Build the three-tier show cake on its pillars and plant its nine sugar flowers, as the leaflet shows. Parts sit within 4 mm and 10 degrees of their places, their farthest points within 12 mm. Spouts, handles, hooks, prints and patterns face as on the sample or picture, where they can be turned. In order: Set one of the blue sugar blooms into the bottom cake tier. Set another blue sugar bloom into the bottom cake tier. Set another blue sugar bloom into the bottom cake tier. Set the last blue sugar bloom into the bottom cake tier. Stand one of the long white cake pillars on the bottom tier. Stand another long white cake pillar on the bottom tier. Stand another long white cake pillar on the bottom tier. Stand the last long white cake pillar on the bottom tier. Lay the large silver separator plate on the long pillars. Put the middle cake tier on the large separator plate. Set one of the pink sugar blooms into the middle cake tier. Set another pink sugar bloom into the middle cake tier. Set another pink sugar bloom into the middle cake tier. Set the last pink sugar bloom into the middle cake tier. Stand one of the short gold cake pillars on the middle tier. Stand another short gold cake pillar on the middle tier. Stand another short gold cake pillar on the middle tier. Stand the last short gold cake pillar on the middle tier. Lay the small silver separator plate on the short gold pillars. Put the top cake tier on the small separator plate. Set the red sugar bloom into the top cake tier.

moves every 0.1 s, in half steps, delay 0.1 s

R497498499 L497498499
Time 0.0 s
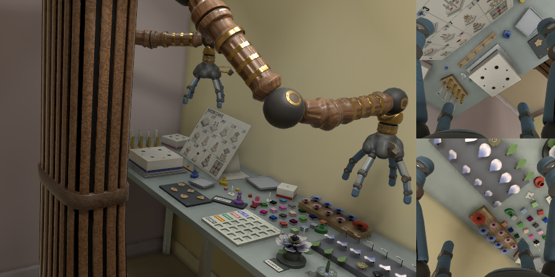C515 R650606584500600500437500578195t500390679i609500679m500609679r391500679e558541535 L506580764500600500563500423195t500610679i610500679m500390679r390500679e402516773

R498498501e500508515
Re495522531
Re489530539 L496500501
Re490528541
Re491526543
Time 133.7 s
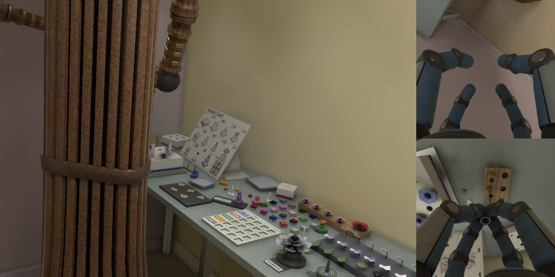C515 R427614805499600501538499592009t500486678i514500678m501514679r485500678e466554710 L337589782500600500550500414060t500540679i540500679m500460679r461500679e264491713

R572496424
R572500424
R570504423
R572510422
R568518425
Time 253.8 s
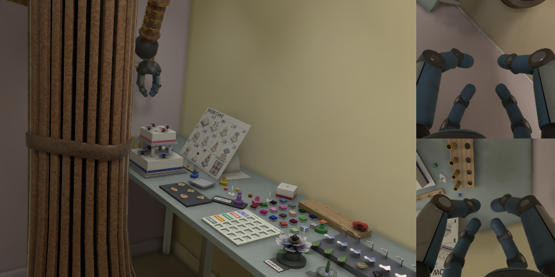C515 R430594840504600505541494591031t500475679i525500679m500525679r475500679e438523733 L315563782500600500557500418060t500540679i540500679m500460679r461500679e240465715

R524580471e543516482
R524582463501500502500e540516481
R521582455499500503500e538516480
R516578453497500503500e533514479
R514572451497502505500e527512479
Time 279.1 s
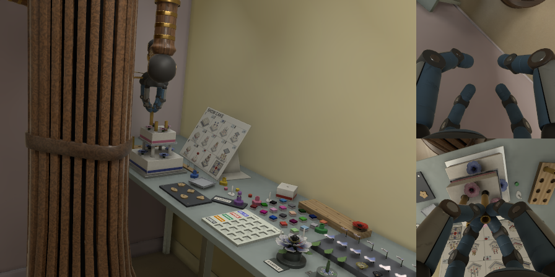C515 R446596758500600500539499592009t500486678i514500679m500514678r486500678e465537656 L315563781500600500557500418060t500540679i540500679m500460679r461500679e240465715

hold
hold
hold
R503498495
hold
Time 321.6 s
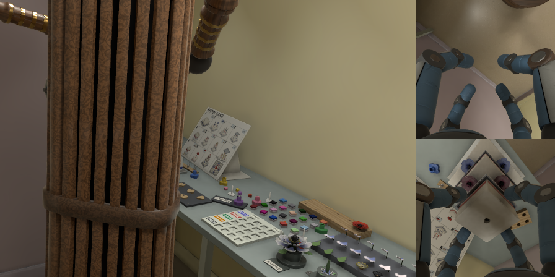C515 R455597756500600500444500583087t500446679i554500679m500554679r446500679e496525659 L368583681500600500557500418060t500540679i540500679m500460679r461500679e293485614

R501472496
R504448494t500502500i497500500m500497500r503500500
R524446484500504500500t500508500i491500500m500492500r509500500
R548462468498506501500t500511500i488500500m500488500r512500500
R573482453498508501500t500502500i496500499m500496499r504500499
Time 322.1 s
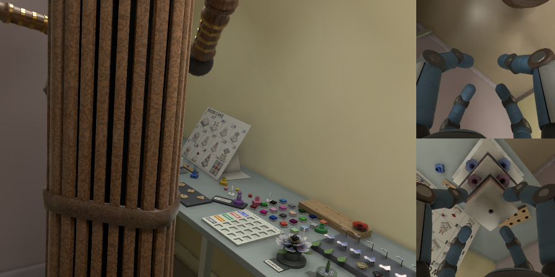C515 R458587753500600500445500584079t500451679i549500679m500549679r451500679e498527658 L368583681500600500557500418060t500540679i540500679m500460679r461500679e293485614

R587502443500510500500t500510497i484500495m500484495r516500495
R594514438500512500500t500503500i497500500m500497500r503500500
R594520438497512499500t500507499i490500498m500491498r509500498
R592526439497512499500t500513495i481500492m500482493r519500492
R590528442499512498500t500499501i500500501m500501501r499500501
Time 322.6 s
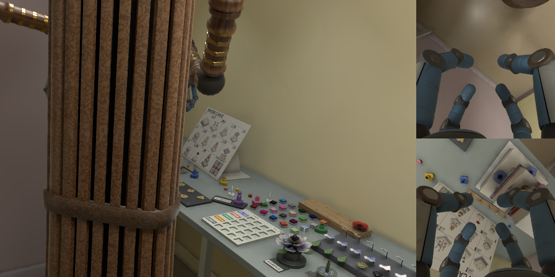C515 R481589738500600501454499589057t500460678i537500677m500537677r463500677e510541642 L369583681500600500557500418060t500540679i540500679m500460679r461500679e293485614

R590528442499514498500i509500503m500508503r492500503
R590528440498514501500
R590528440498514501500
R590528440499514498500m500502501r497500501
R589528442499514498500
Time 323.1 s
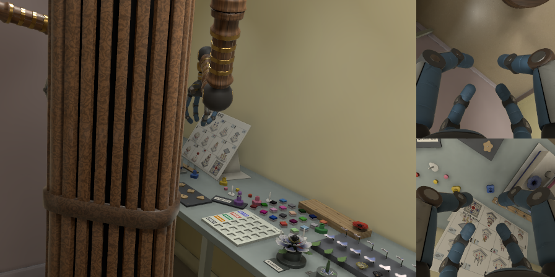C515 R506597722499600501466499594063t500459679i541500678m500541678r459500678e517552623 L368583681500600500557500418060t500540679i540500679m500460679r461500679e293485614

R589528442497514499500
R589528442497514499500
R588528440499516498500
R588528440499516498500
R589528442500516500500
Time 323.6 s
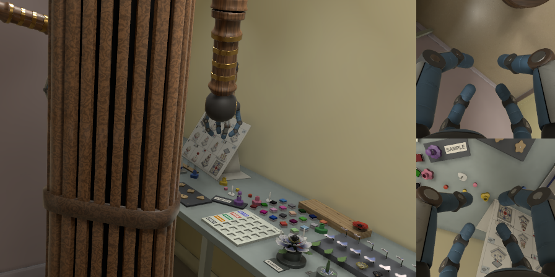C515 R530605707500600500479500598063t500458679i542500678m500541679r459500679e521557606 L368583681500600500557500418060t500540679i540500679m500460679r461500679e293485614

R590528442500516500500
R588528440499516498500
R589528442499516498500
R589528442499516498500
R589528442500514500500
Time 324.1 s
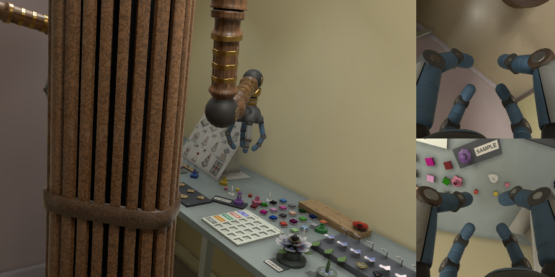C515 R555613691500600500494500600063t500458679i542500678m500541679r459500679e521559594 L368583681500600500557500418060t500540679i540500679m500460679r461500679e293485615

R589528442500514500500
R589526442499516498500
R588528440499516498500
R588528440499516498500
R589528442499516498500
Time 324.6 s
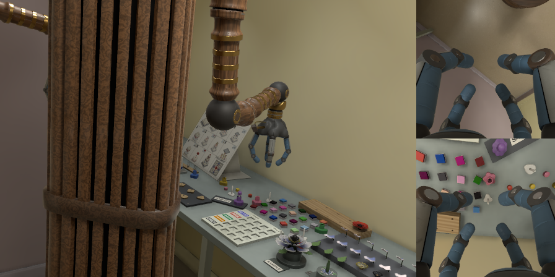C515 R579621675499600500509500600063t500458679i542500678m500541679r459500679e522559589 L369583681500600500557500418060t500540679i540500679m500460679r461500679e293485615

R589528442500516500500
R589528442500516500500
R589528442499514498500
R589526442499514498500
R588526440501514497500
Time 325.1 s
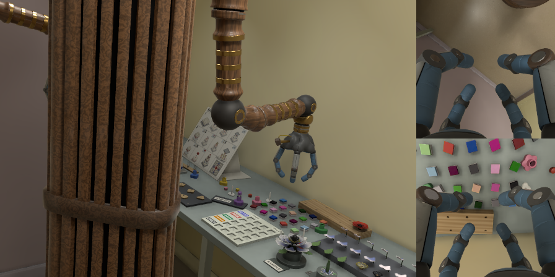C515 R604629660499600500523500597063t500458679i542500678m500541679r459500679e526559590 L369583681500600500557500418060t500540679i540500679m500460679r461500679e293485615

R589528442501514497500
R589528442499514498500
R589526442499514498500
R589526442499512498500
R589526442499512498500
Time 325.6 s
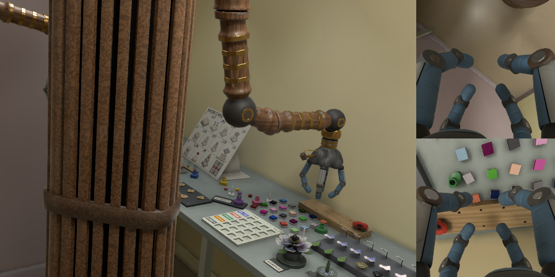C515 R628637644499600501536500593063t500458679i542500678m500541679r459500679e535557596 L369583681500600500557500418060t500540679i540500679m500460679r461500679e293485614

R589526442499512498500
R589526442499510498500
R587526445499510496500
R580524449499510496500
R561518460499506498500
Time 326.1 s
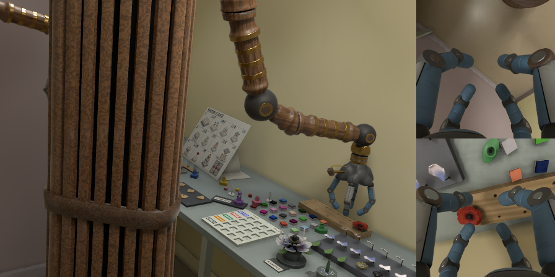C515 R652645628499600501546500589063t500458679i542500678m500541679r459500679e552552603 L369583681500600500557500418060t500540679i540500679m500460679r461500679e293485614

R540510473499504498500
R519502488
hold
hold
hold
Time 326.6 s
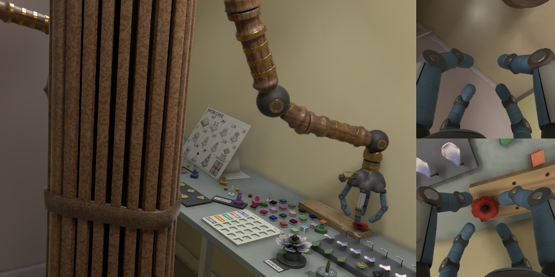C515 R659648623500600500548500588063t500458679i542500678m500541679r459500679e562548604 L369583681500600500557500418060t500540679i540500679m500460679r461500679e293485614

hold
hold
hold
R500502500
hold
hold
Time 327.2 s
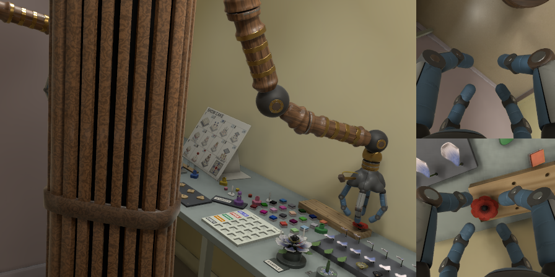C515 R659648624500600500548500588063t500458679i542500678m500541679r459500679e561548604 L369583681500600500557500418060t500540679i540500679m500460679r461500679e293485615

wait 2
R499502498
R506516498
R512530498
R510536499
R504534499t500503500i498500500m500497500r503500500
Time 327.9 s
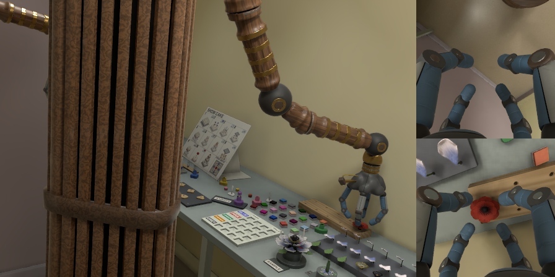C515 R661651624500600500548500588063t500458679i542500678m500541679r459500679e565546605 L369583681500600500557500418060t500540679i540500679m500460679r461500679e293485615

R502520499t500505500i496500500m500495500r505500500
R499506498
Rt500505500i496500500m500495500r505500500
Rt500505500i496500500m500495500r505500500
Rt500505500i496500500m500495500r505500500
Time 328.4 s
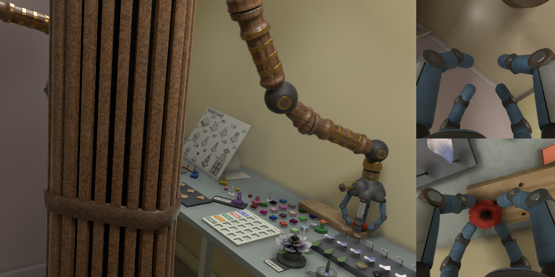C515 R661657624500600500548500588053t500464679i538500678m500537679r463500679e568544605 L369583681500600500557500418060t500540679i540500679m500460679r461500679e293485615

R499500498t500499500i496500501m500500499r501500500
R499498498t500502499i499500500m500497499r503500499
R499482498t500505498i495500498m500492497r507500497
R499466498t500506498
R497454499
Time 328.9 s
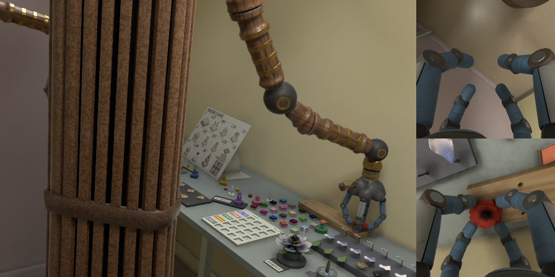C515 R661655624500600500548500588050t500465679i536500679m500535679r465500679e567545605 L369583681500600500557500418060t500540679i540500679m500460679r461500679e293485615

R494448500m500493498
R477448514
R456452527
R435456540498502501500
R419460549
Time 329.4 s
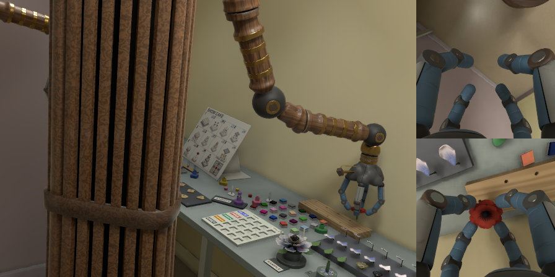C515 R656641627500600500548500588050t500466679i535500679m500535679r465500679e557550604 L369583681500600500557500418060t500540679i540500679m500460679r461500679e293485615

R410464554501502502500
R408468555
R410470554501502502500
R411472556
R411472556501502504500
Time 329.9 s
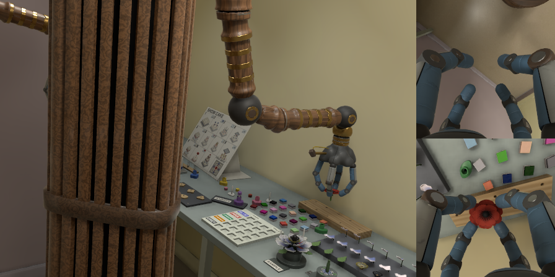C515 R633631642501600499550500587050t500466679i535500679m500535679r465500679e538556598 L369583681500600500557500418060t500540679i540500679m500460679r461500679e293485615

R411474556
R411474556501502502500
R411474556501502502500
R411472556501502502500
R411472556501504502500
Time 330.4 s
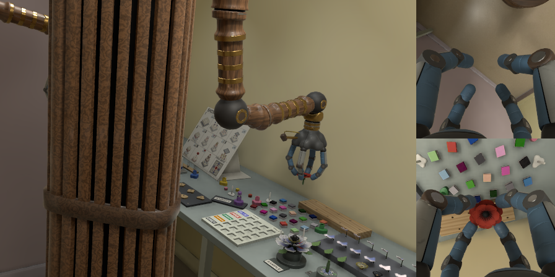C515 R608623658501600500552500586050t500466679i535500679m500535679r465500679e528559591 L369583681500600500557500418060t500540679i540500679m500460679r461500679e293485615

R411472556
R411474556501502504500
R413472555
R413472555501502502500
R413472555
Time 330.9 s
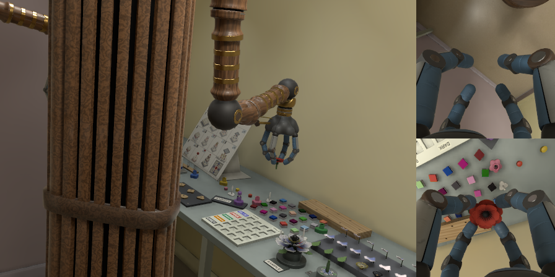C515 R583615674501600500554500584050t500466679i535500679m500535679r465500679e523559589 L368583681500600500557500418060t500540679i540500679m500460679r461500679e293485615

R413472555501502502500i494500497m499493497r506499498
R413472555501504502500
R415472555
R414472553501502502500
R412472553501502502500
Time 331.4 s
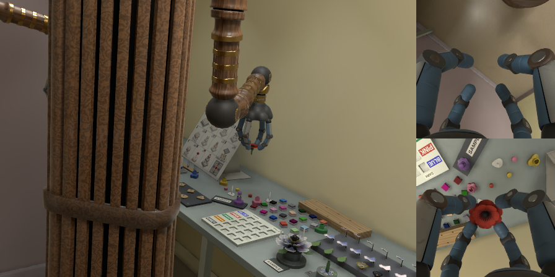C515 R558608690501600500556500583049t500465679i535500678m500535679r465500679e522559594 L368583681500600500557500418060t500540679i540500679m500460679r461500679e293485615

R413470555501502502500
R415470555501502502500
R415470555501502502500
R414470553501502502500
R412472553501502502500
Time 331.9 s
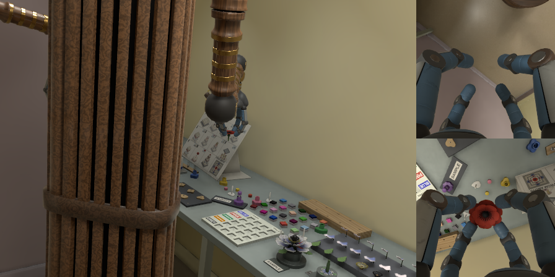C515 R533600706501600500558500582049t500465679i535500678m499535679r465500679e521557606 L368583681500600500557500418060t500540679i540500679m500460679r461500679e293485615

R412470553501502502500
R414470553501502502500
R415470555503502501500
R415470555503502501500
R414470553501502502500
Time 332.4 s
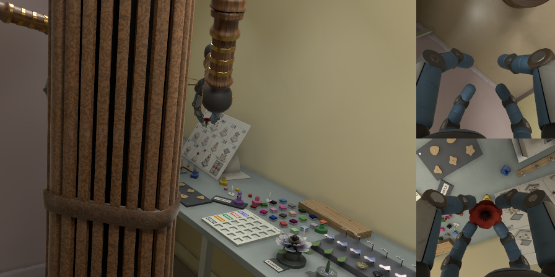C515 R508592721500600500560500580049t500465679i535500678m499535679r465500679e516552622 L368583681500600500557500418060t500540679i540500679m500460679r461500679e293485615

R414470553501502502500
R412470553
R412470553503502501500i496500498m500494498r507500497
R414468553
R416468552503502501500
